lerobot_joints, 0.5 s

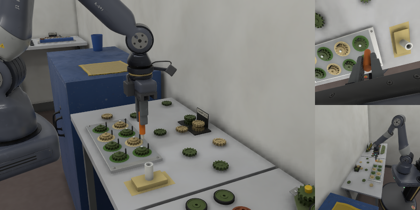R joints 35 28 107 0 45 -20, 359 -207 931, 0 0 -100, -26 -97 0, 16. Torso joints 524. Base. Camera -113 -849 1275, 59 72 -36, 77 -64 -1
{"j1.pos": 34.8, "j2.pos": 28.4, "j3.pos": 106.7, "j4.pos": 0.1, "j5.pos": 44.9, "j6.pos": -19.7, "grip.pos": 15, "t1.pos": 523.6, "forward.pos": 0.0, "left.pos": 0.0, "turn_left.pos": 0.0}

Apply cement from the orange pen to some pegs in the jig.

{"j1.pos": 50.3, "j2.pos": 28.5, "j3.pos": 101.0, "j4.pos": -0.1, "j5.pos": 50.5, "j6.pos": -35.0, "grip.pos": 0, "t1.pos": 523.6, "forward.pos": 0.0, "left.pos": -0.1, "turn_left.pos": 0.0}
